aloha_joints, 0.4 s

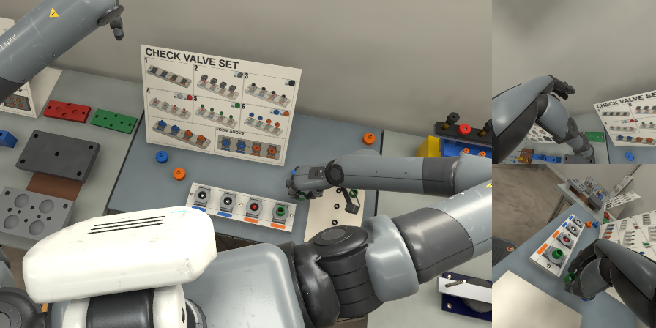R joints 33 101 -80 130 108 -15 -55, 338 -296 70, -1 0 -100, 42 91 0, 14, tips 17 32 124, 25 64 125, 6 62 125, -13 40 59. L joints 84 46 -50 100 62 -97 64, 624 48 506, 0 0 -100, -100 0 0, 96, tips 17 13 122, 29 -106 123, 6 -107 125, -18 -107 121. Torso joints 796. Camera 24 -73 1032, 41 -9 -91, -21 -98 0
[1.466, 0.799, -0.880, 1.751, 1.079, -1.692, 1.125, 1.00, 0.017, 0.013, 0.122, 0.029, -0.106, 0.123, 0.006, -0.107, 0.125, -0.018, -0.107, 0.121, 0.576, 1.756, -1.400, 2.269, 1.877, -0.259, -0.965, 0.15, 0.017, 0.032, 0.124, 0.025, 0.064, 0.125, 0.006, 0.062, 0.125, -0.013, 0.040, 0.059, 0.796]

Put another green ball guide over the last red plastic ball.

[1.465, 0.800, -0.879, 1.752, 1.079, -1.691, 1.125, 1.00, 0.017, 0.013, 0.122, 0.029, -0.106, 0.123, 0.006, -0.107, 0.125, -0.018, -0.107, 0.121, 0.470, 1.642, -1.378, 2.371, 0.950, -0.253, -0.098, 0.00, 0.017, 0.042, 0.121, 0.025, 0.058, 0.123, 0.006, 0.057, 0.123, -0.013, 0.042, 0.056, 0.796]
